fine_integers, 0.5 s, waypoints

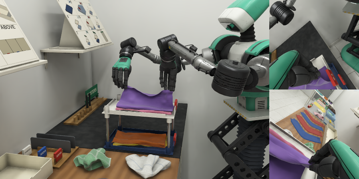R 586 -10 264, 4 12 -99, 28 95 13, 0, tips 13 43 125, 21 52 126, 4 50 125, -13 47 122, -28 49 109. L 380 50 264, 2 14 -99, 25 96 14, 0, tips 13 -48 124, 22 -50 125, 3 -49 126, -13 -47 122, -27 -49 109. Base. Camera 604 1191 556, -5 -97 -25, -100 5 0
58566,-1015,26422,4426,30832,1992,0,1314,4306,12474,2113,5173,12605,438,4959,12460,-1288,4681,12172,-2777,4873,10944,38040,4980,26400,4026,31015,2190,0,1261,-4752,12414,2175,-4971,12540,345,-4949,12615,-1259,-4692,12199,-2718,-4922,10936,0,0,0

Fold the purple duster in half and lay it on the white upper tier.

59512,636,27901,4427,30829,2005,0,1636,6055,11819,2028,3968,12202,453,4620,12257,-1288,4674,12173,-2767,4869,10944,38408,6761,27885,4031,31015,2216,0,1643,-6409,11812,1974,-3958,12134,451,-4317,12301,-1259,-4781,12200,-2752,-4944,10935,12,5,3
